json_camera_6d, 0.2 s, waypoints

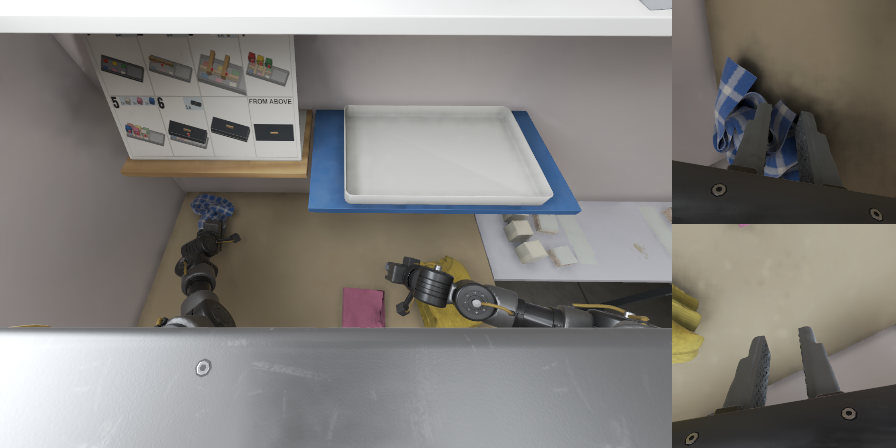R 174 131 767, -19 -3 98, -96 -19 -19, 26. L -424 13 953, -11 -30 95, -17 94 28, 22. Base. Head 0 60. Camera 1620, 0 -50 -87
{"right": {"position": [0.174, 0.131, 0.767], "rotation": [-0.189, 0.982, -0.005, -0.964, -0.186, -0.191], "gripper": 0.026}, "left": {"position": [-0.424, 0.013, 0.953], "rotation": [0.980, 0.129, 0.152, -0.168, 0.944, 0.284], "gripper": 0.022}, "base": [0.000, 0.000, 0.000], "head": [0.001, 1.048]}

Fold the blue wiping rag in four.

{"right": {"position": [0.174, 0.131, 0.767], "rotation": [-0.189, 0.982, -0.005, -0.964, -0.186, -0.191], "gripper": 0.026}, "left": {"position": [-0.425, 0.010, 0.955], "rotation": [0.980, 0.129, 0.153, -0.168, 0.944, 0.284], "gripper": 0.022}, "base": [0.000, 0.000, 0.000], "head": [0.001, 1.047]}
